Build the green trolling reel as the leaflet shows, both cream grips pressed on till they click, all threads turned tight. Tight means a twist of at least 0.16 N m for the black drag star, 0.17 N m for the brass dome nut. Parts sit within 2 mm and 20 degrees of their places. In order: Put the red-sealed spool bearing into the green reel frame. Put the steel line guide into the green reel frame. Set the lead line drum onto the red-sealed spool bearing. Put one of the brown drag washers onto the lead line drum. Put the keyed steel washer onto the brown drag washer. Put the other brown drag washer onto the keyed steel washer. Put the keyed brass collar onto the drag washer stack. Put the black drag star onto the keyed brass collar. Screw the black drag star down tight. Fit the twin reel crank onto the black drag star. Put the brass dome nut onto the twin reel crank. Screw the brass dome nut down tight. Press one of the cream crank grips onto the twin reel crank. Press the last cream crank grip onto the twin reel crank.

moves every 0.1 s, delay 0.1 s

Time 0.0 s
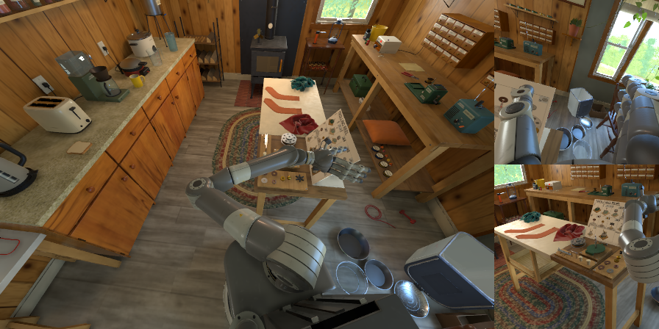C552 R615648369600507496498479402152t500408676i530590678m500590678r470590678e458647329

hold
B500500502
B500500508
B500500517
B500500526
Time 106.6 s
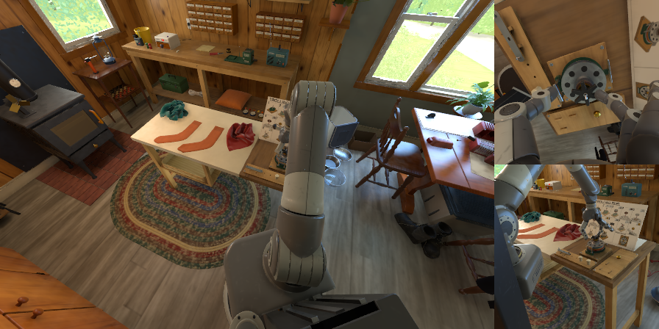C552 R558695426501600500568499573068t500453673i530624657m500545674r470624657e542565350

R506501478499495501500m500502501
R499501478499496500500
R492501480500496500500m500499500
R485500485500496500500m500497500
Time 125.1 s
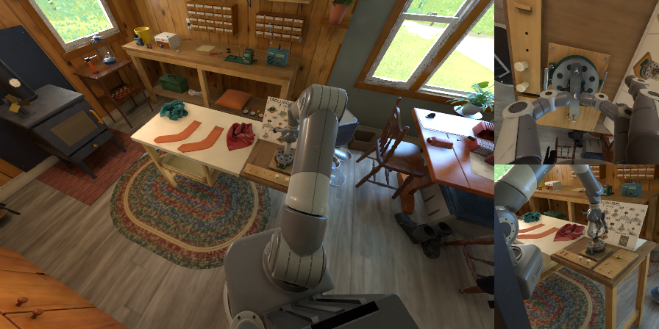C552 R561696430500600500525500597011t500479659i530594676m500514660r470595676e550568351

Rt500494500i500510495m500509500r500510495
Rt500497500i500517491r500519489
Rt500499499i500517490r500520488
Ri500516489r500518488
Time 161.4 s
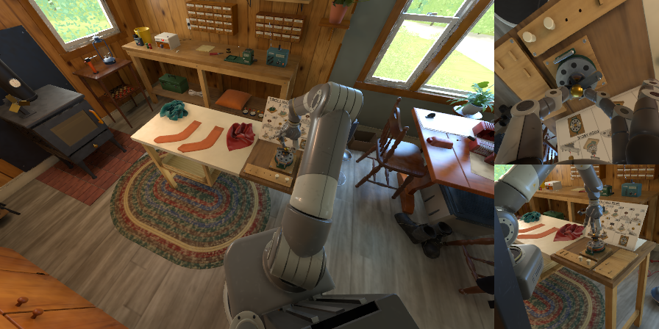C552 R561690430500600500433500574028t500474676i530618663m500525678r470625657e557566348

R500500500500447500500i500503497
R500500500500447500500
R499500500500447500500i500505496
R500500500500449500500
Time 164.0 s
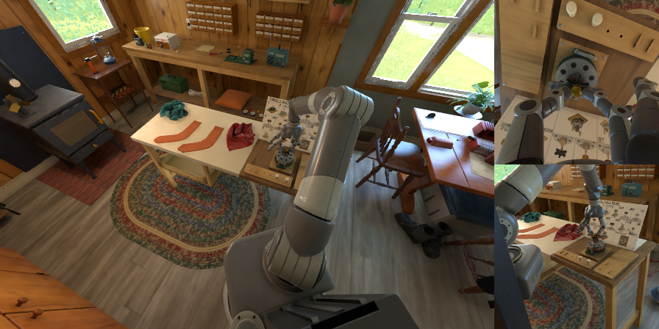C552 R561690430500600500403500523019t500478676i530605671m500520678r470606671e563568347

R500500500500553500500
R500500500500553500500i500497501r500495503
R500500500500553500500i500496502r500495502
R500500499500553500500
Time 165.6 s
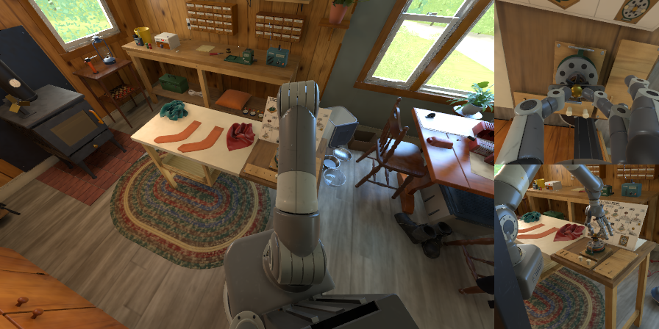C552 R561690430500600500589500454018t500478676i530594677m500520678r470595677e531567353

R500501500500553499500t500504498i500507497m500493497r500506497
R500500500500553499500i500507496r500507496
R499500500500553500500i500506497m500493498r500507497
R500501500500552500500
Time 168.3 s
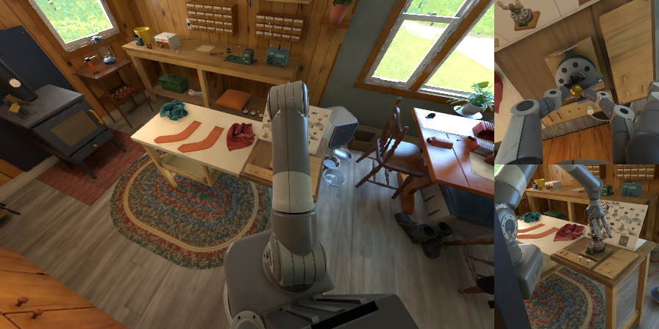C552 R561690430500600500575500434028t500473676i530624657m500524678r470624657e528567353

R500500500500447500500e523495496
R500500499500447500500
R500500500500447501500
R500500500500448501500
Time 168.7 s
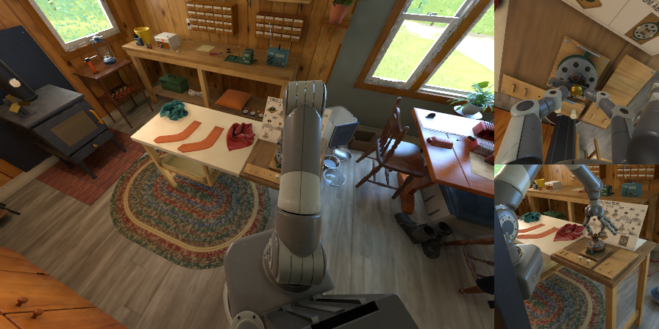C552 R561690430500600501599500511028t500473676i530625657m500524678r470625657e537565351

R500500500500448500500
R500500500500447500500
R500500499500447500500
R500500499500447500500
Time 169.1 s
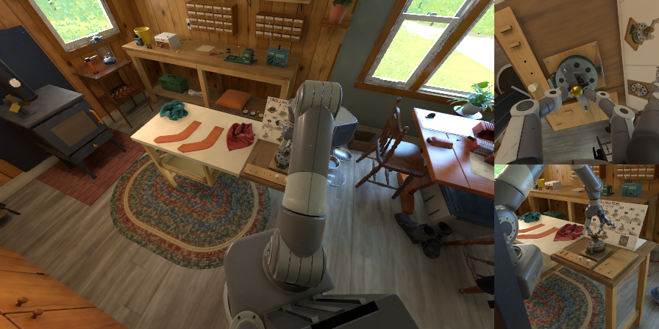C552 R561690430500600501560500580028t500473676i530625657m500524678r470625657e545564350

R500500500499447500500
R500500500499447500500
R500500500500447500500
R501500500500448500500
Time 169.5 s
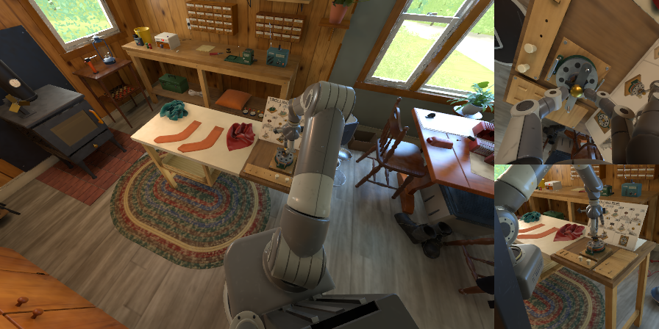C552 R561690430500600500481500598028t500473676i530625657m500524678r470625657e553565349

R500500500500448500500
R500500500500447500500
R500500500500447500500e518505496
R500500500500447500500
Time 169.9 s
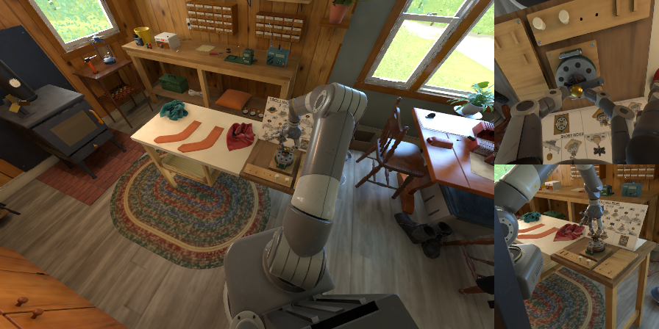C552 R561690430500600500415500553028t500473676i530625657m500524678r470625657e559566347

R501500500500447500500
R500500500500448500500
R500501500500449500500
R500501500500452500500
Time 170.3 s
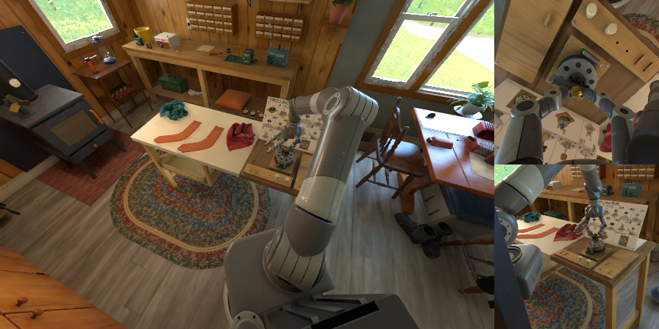C552 R561690430500600500403500475028t500473676i530625657m500524678r470625657e566568346

R500501500500458500500
R499500500500469500500
R500500500500485500500
hold
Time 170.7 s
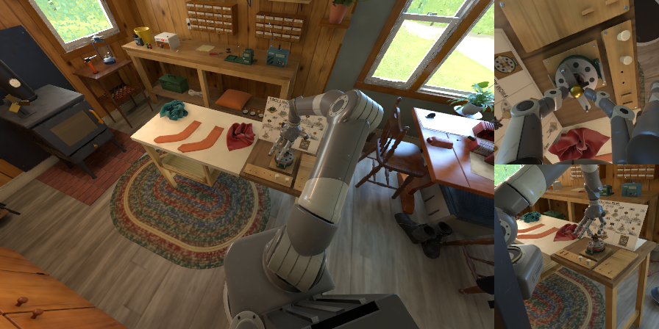C552 R561690430500600500431500427028t500473676i530625657m500524678r470625657e570570345

hold
Rt500504500m500497500
Rt500506500m500495500
hold
Rt500506500m500495500
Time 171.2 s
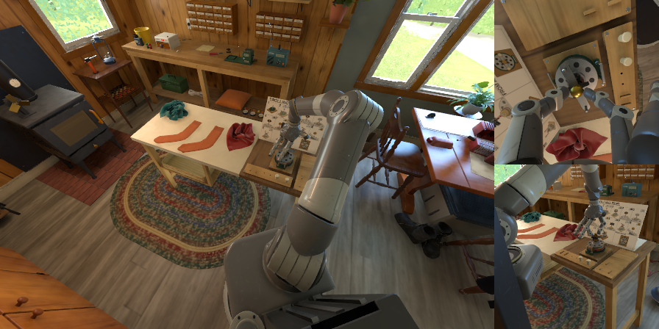C552 R561690430500600500432500427023t500476676i530625657m500522678r470625657e570571345

Rt500502499i500499501m500497499
Rt500504498i500496504m500493497r500496504
R500500500500502500500t500507497i500493506m500489496r500493506
R500500500500515500500i500493506r500493506
R500500500500530500500i500492506r500492506
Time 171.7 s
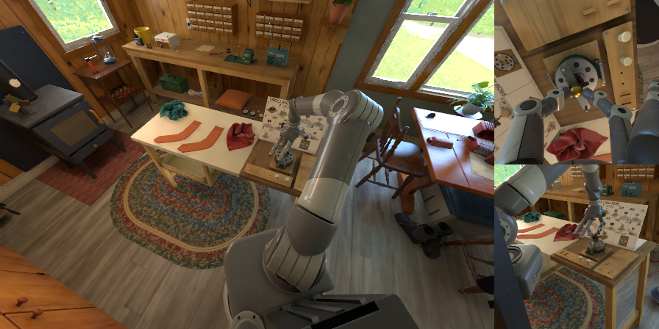C552 R561690430500600500431500428019t500478676i530622660m500520678r470622660e570570345

R500500500500541500500i500492506r500492506
R500500500500548500500i500492506r500492506
R500500500500551500500i500492505r500492505e490496502
R500500500500552500500i500492505r500492505
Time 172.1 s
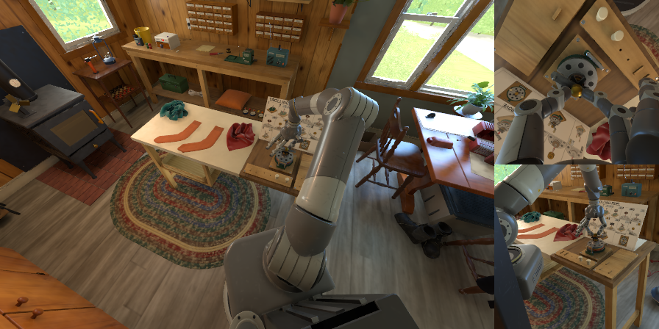C552 R561690430500600500402500478018t500478676i530612667m500520678r470612667e566569346

R500500500500553500500i500493504r500493504
R500500500500554500500i500493504r500493504
R500500500500553500500
R500500499500553500500i500495502r500495502
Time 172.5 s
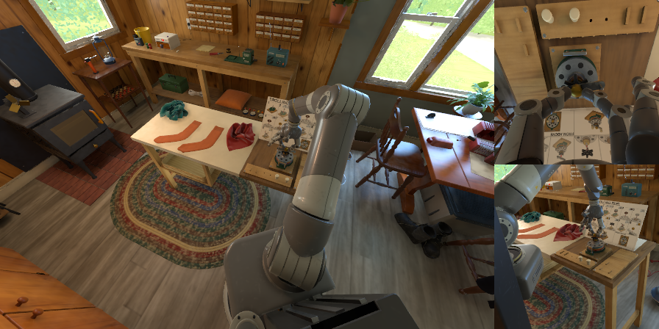C552 R561690430500600500418500557018t500478676i530603673m500520678r470603673e560567347

R500500499500553500500t500505499i500499500m500493498r500499500
R500500500500553500500i500502499r500502499
R500500500500553501500t500504499i500505497r500505497
R500500500500553500500
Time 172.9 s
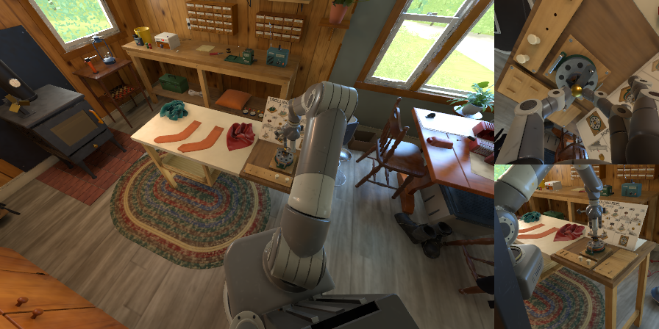C552 R561690430500600500485500599018t500479676i530600674m500520678r470600674e553565349

R500501500500553500500i500504498r500504498e486499502
R500501500500553500500
R500500499500553500500
R499501500500553500500
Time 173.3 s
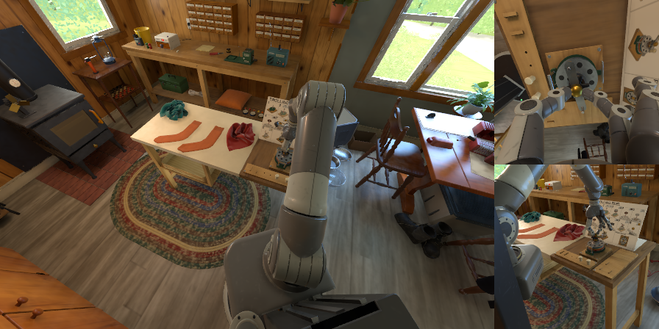C552 R561690430499600500563500578018t500479676i530605671m500520678r470605671e546565350

R499501500500553500500
R500501500500553500500
R500501500500553499500
R499500500500553499500
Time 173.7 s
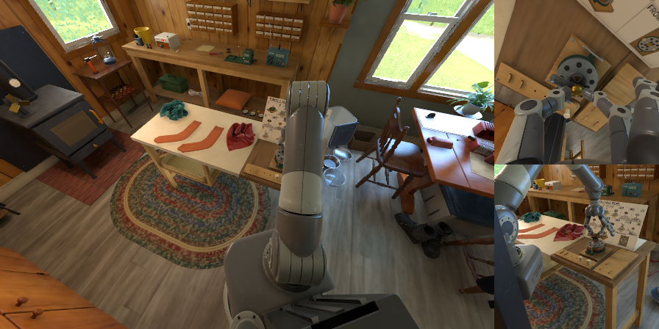C552 R561690430499600500600501507018t500479676i530605671m500520678r470605671e538565351

R499501500500553500500e484503503
R500501500500553500500
R500501500500553500500
R499501500500553500500
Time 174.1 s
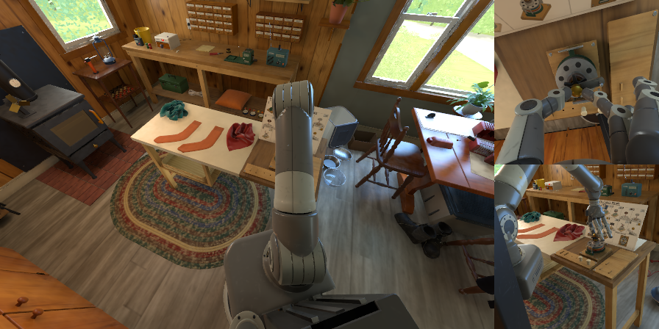C552 R561690430500600500573500432017t500479676i530605671m500519678r470605671e530567353

R500501500500553500500
R500501500500552500500
R500501500499547499500
R499501500499540499500
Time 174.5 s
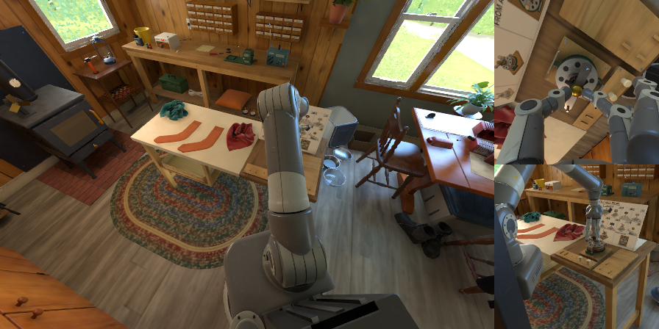C552 R561690430500600500500500400017t500479676i530605671m500519678r470605671e521570354

R499502500500525500500t500504499i500500499m500493498r500500499
R500502500m500494498
R500502500500501500500
R500502500
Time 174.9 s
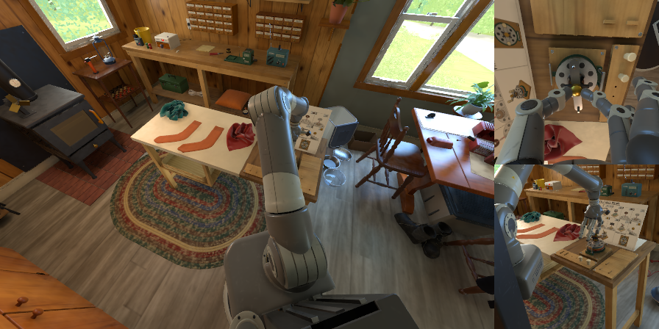C552 R561690430500600500461500408014t500480675i530605671m500518677r470605671e517573355

Rt500503499m500495498
Rt500501500m500498500
Rt500499500m500501500
Rt500498500m500502500
Rt500497500m500503500
Rt500495500m500504500
hold
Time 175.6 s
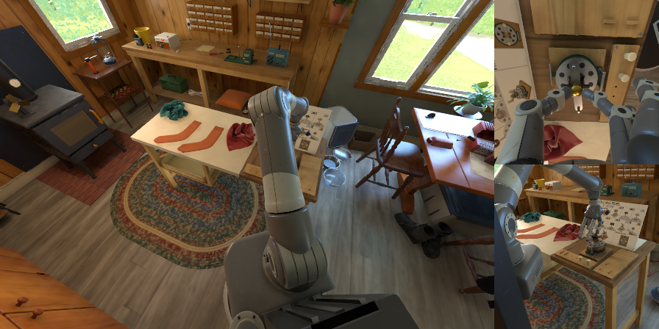C552 R561690430500600500461500408018t500478676i530605670m500520677r470605670e516573355

Rm500502500
R500500500500498500500t500498500i500508496r500508496
R500500500500487500500i500513492r500513492
R500499500500472500500i500514490m500501500r500514490
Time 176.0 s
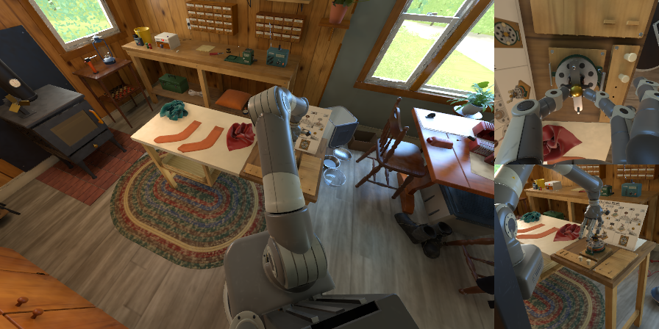C552 R561690430500600500462500408025t500474676i530608669m500523677r470608669e517573355

R501499500500459500500i500510492r500510492
R500499500500451500500i500507494r500507494e521489496
R500499500500448500500
R500499500500447500500
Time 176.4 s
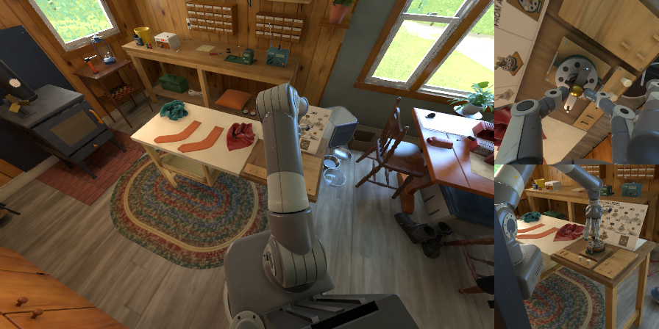C552 R561690430500600500519500402027t500474676i530622659m500524677r470622659e523570354

R500500499500447500500i500501499r500501499
R500500500500447500500i500501499
R500499500500447500500
R500500500500448501500
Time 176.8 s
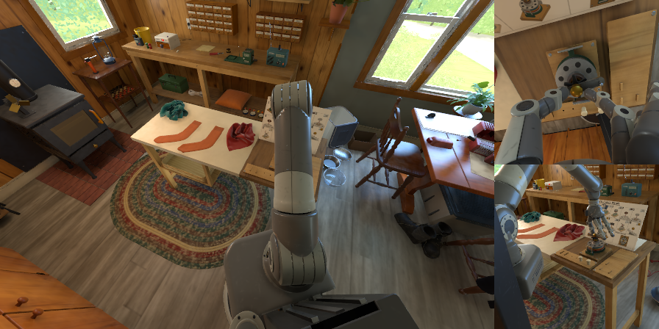C552 R561690430501600500590500456027t500474676i530624657m500524677r470624657e533566352

R500500500500448501500
R500500500500448500500
R500500500500447500500
R500500499500447500500
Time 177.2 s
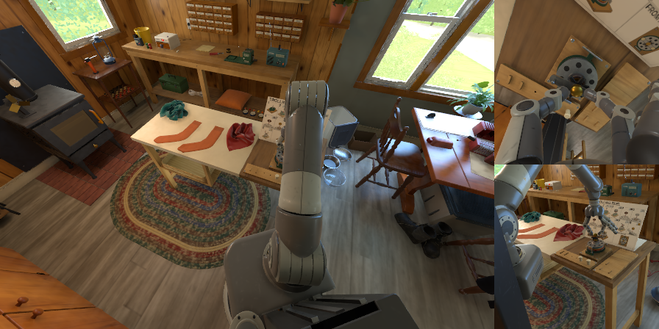C552 R561690430500600501597500526027t500474676i530625657m500524677r470624657e539565351

R500500499500448500500e521500496
R500500499499448500500
R500500500499447500500
R500501501500448500500
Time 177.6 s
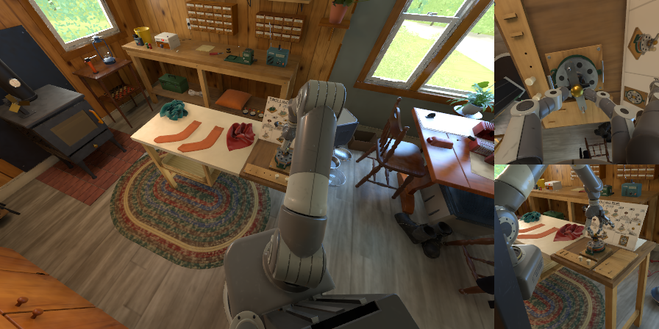C552 R561690430500600500547500588027t500474676i530625657m500524677r470624657e548564349

R500501500500453500500
R500500499500461500500
R500502500500476500500
R500505500
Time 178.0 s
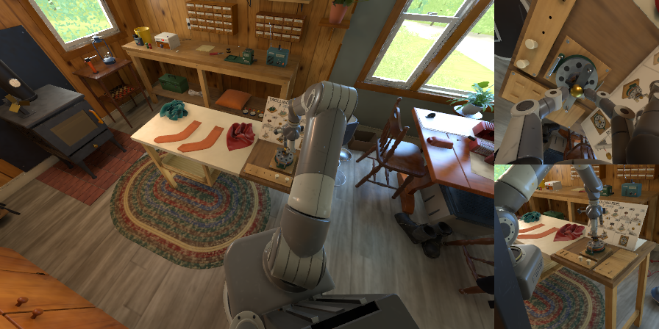C552 R561690430500600500477500597027t500474676i530625657m500524677r470624657e554565348

R500505500500499500500
R500502500
hold
hold
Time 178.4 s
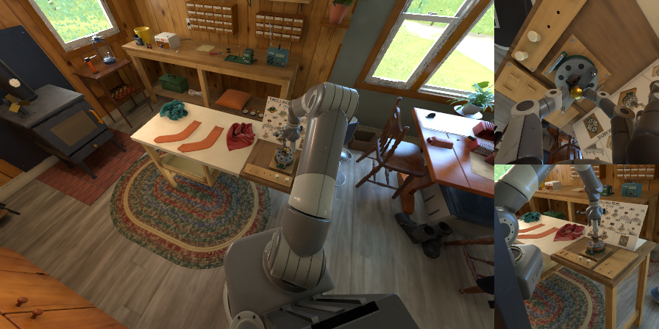C552 R561692430500600500470500595027t500474676i530625657m500524677r470624657e555566349

Rt500502500m500499500
Rt500505500m500496500
hold
Rt500505500
Rt500507497i500498502m500489496r500498502
Rt500517493i500495505m500474489r500495505
R500500500500501500500t500526487i500493506m500461479r500493506
R500499500500511500500i500492506r500492506
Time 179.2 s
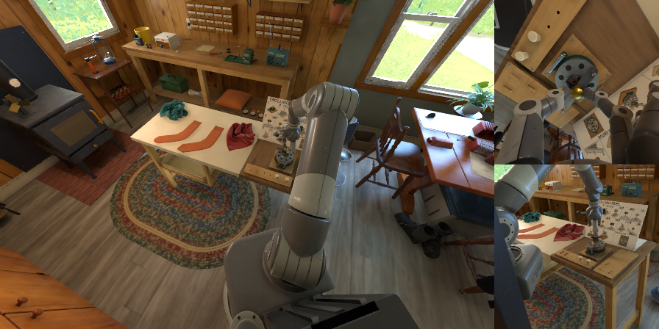C552 R561692430500600500470500595019t500478675i530623658m500521677r470623659e555566349

R500499500500524500500t500527487i500492506m500461479r500492506
R500499500500535500500t500526488i500492506r500492506
R500499500500542500500i500492505r500492505
R500499500500540500500i500492505r500492505
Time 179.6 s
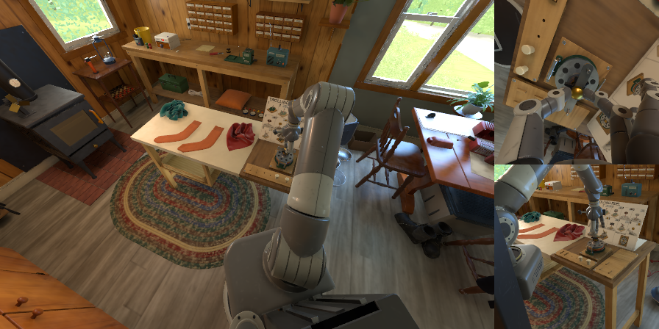C552 R561692430500600500502500600018t500479675i530613666m500520677r470613666e552566349

R500499500500534500500i500492505r500492505
R500499500500527500500i500492505r500492505
R500499500500520500500i500492504r500493504
R500499501500516500500
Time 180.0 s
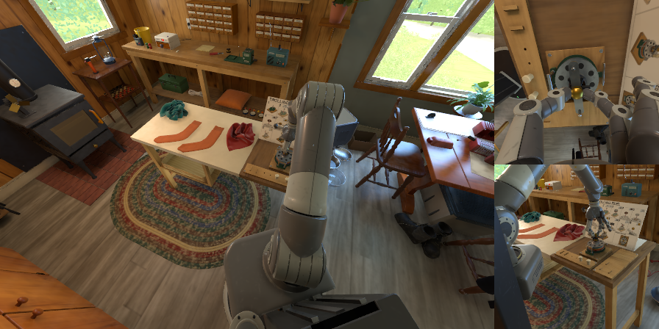C552 R561692429500600500553500585017t500479675i530603673m500520677r470603673e547565350

R500499501500515500500
R500498500500510500500i500496501r500498500
hold
Ri500498501r500498501
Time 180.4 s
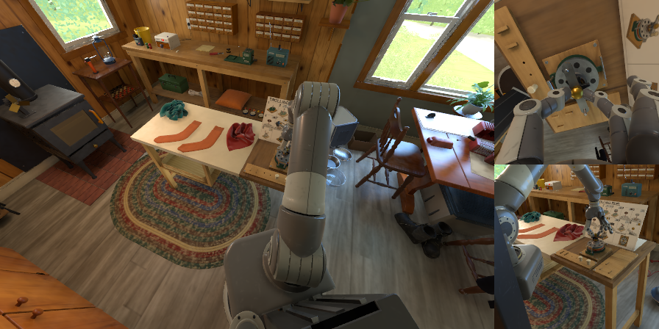C552 R561692429500600500570500572017t500479675i530597675m500520677r470598675e545565351

Rr500498501
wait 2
Rt500516494m500475490
Rt500503499m500495499r500501500
Rt500499500m500501500
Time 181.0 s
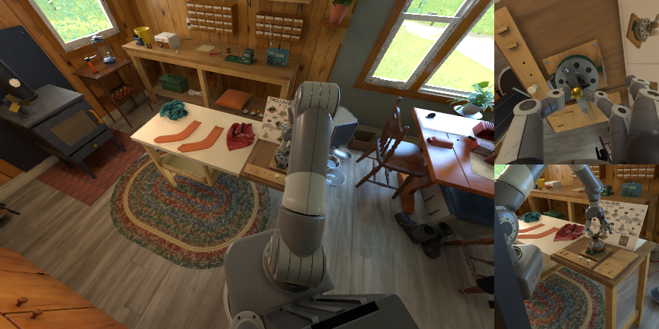C552 R561692429500600500570500572018t500479675i530595676m500520677r470595676e545565351

Rt500498500m500502500
Rm500501499
hold
R500501500500495500500t500500499
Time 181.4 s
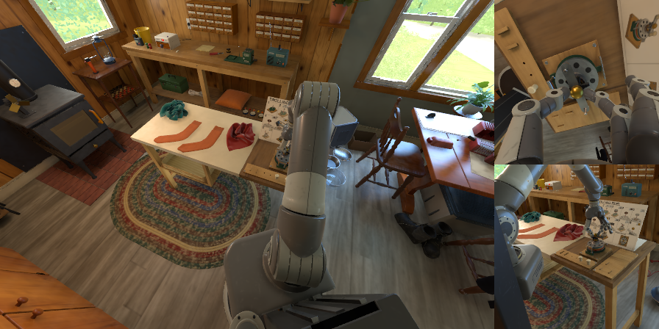C552 R561691430500600500570500572023t500476676i530595676m500523677r470596676e545565350

R500501500500480500500e511500499
R500500500500465500500
R501499500500455500500
R500500499500452500500t500501500
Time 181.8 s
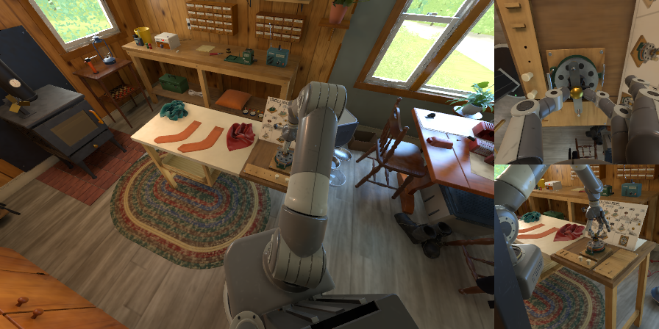C552 R561692430500600500529500596024t500475675i530595676m500523677r470596676e550566350

R500500500500456500500
R500500500500467500500
R500500500500484500500
R499500500500496500500
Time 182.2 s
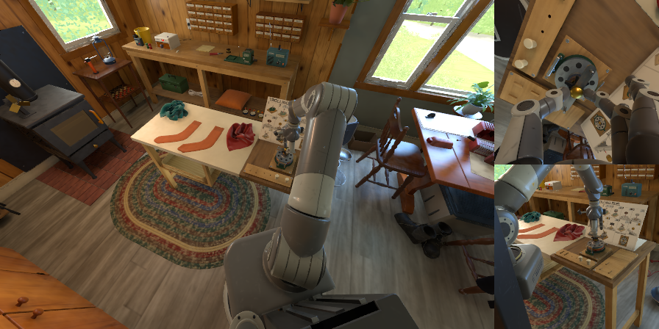C552 R561692430500600500480500598024t500476675i530595676m500523677r470596676e554566349

hold
R500500500
Rt500498501i500530481m500498501r500528481
hold
Rm500497501r500522484
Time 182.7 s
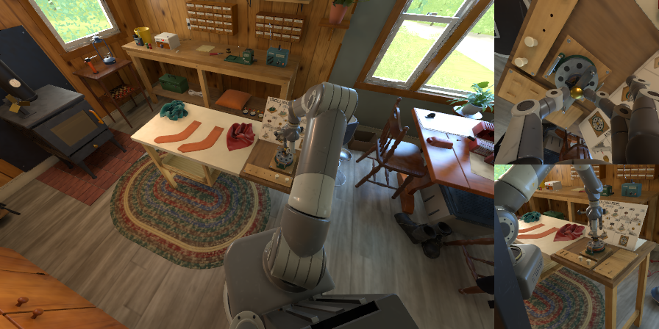C552 R561692430500600500480500598024t500475675i530602673m500522677r470603673e554566349

Rt500503499m500496499
Rt500514495i500499501m500481492r500497502
Rt500524490i500494505m500467483r500493506
R500500499500505500500t500526489i500491508m500461479r500492506
